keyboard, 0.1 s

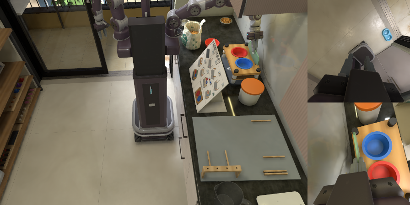R 653 1074 1347, 9 86 -50, -100 8 -4, 5. L -455 1150 1675, 0 100 0, 75 0 67, 36. Base. Camera 1260, -3 77 64, 100 4 0

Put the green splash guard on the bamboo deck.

R> d2 f1 j1 x5 L> d1
